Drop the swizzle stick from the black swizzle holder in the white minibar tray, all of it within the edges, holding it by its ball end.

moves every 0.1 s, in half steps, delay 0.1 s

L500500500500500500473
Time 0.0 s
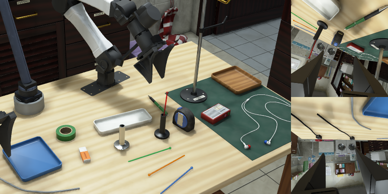C533 R413710483558563449556514582075 L517710594550566444557523579075

L500494488499500497500
L499484468498500492500
L499472440495498484500
L496456411493498476500
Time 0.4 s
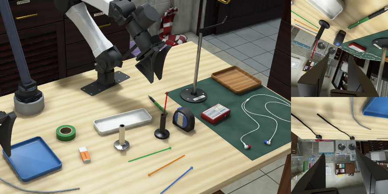C533 R413710483558563449556514582075 L516710590552565444558522579048

L501448394491498470500
L509448384488496468500
L514464398488496471500
L518486430491496479500
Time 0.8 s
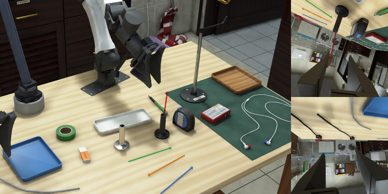C533 R413710483558563449556514582075 L516702570563551442561514578048

L517494461493498487500
hold
hold
hold
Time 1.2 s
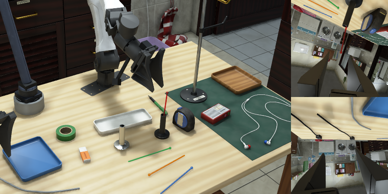C533 R413710483558563449556514582075 L518701563567544440561513578048

L515506492
L529506484504498497500
L540502476
L546488470
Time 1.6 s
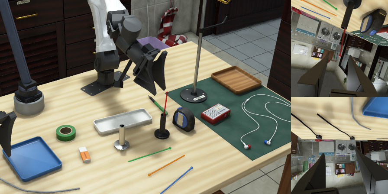C533 R413710483558563449556514582075 L521703562567546442560511579048

L541482470
L530484473
L517490482
hold
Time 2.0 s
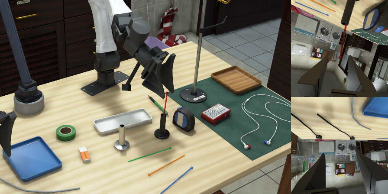C533 R413710483558563449556514582075 L527703558568545442560511579048

hold
hold
L507488492498500499460
L505488491498500499460
L504490493498502499465
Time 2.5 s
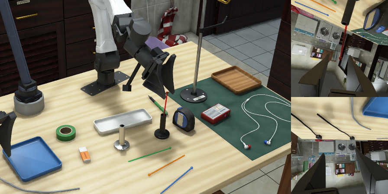C533 R413710483558563449556514582075 L527703558568545442560511579035

L505494496
hold
L505494496498500499500
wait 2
L504480497
L504464500
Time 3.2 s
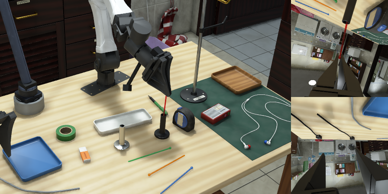C533 R413710483558563449556514582075 L527702558568545442560511579006

L505442503
L505422507
L504412509
L504412509
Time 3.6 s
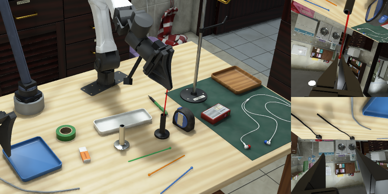C533 R413710483558563449556514582075 L528695558568546443560511579006

L503426511497500501500
L500442512498498508500
L496462511499494515500
L493478508497490523500
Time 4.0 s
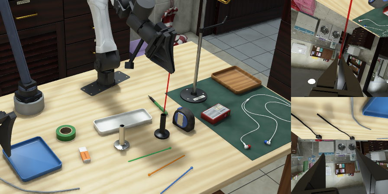C533 R413710483558563449556514582075 L528682560567547443559512580006

L489496508499488531500
L487506511498486538500
L483510514499486540500
L480516516499486540500
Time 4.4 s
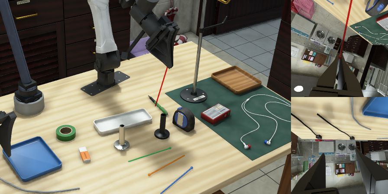C533 R413710483558563449556514582075 L526680562562558447549523584006

L478522515497486539500
L478528515497484539500
L477534517497484539500
L476538519499484540500
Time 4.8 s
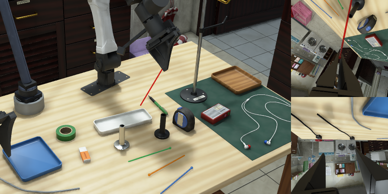C533 R413710483558563449556514582075 L522685566550573453533534588006

L475546521499484540500
L472558521500484541500
L469568524502484542500
L469568524501486544500
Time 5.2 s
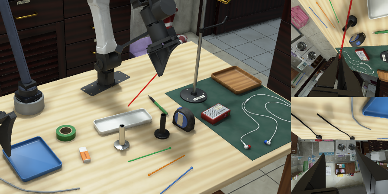C533 R413710483558563449556514582075 L518692569535582456514542590006

L469570524501486544500
L468570521501484544500
L469572519501484544500
L473572517499484543500
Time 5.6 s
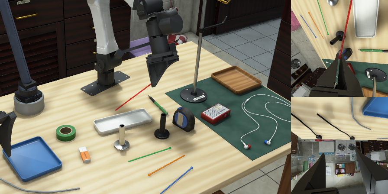C533 R413710483558563449556514582075 L513704573516590459494543590006

L478572515499484540500
L479572514499484540500
L483572511499484540500
L486566508498484538500
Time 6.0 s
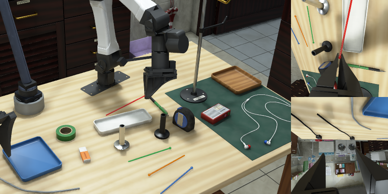C533 R413710483558563449556514582075 L508718577496591460474538589006

L490552506497486530500
L491534504499490522500
L495520502
hold
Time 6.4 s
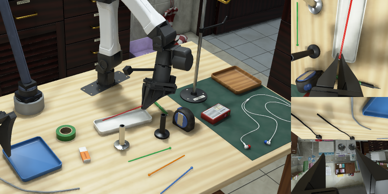C533 R413710483558563449556514582075 L506727578481589458460532586006

hold
hold
L494514499
L488522498
L486530497
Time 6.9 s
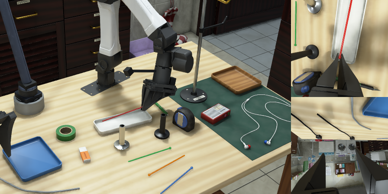C533 R413710483558563449556514582075 L506729578481589458459531586006

L486530497498500504500
L489526496
L490520497
hold
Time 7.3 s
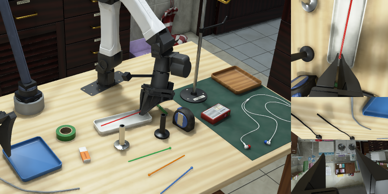C533 R413710483558563449556514582075 L505733578481589458458531585006

hold
hold
L494508499501500503513
hold
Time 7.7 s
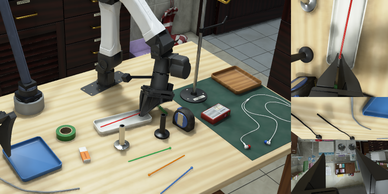C533 R413710483558563449556514582075 L504734578480588458458532585007

hold
hold
L496502500
L496492500
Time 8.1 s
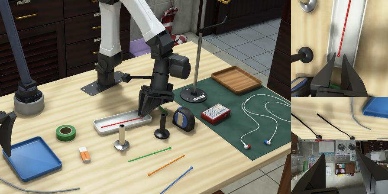C533 R413710483558563449556514582075 L504734578480588458458531585019

L496472500
L499442502
L507416504
L510408507
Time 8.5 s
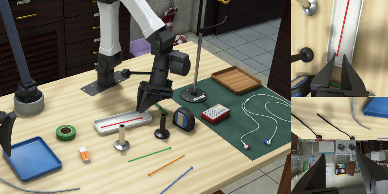C533 R413710483558563449556514582075 L503728579478589459457529586019

L511418513
L508434514
L506454510
L504472505
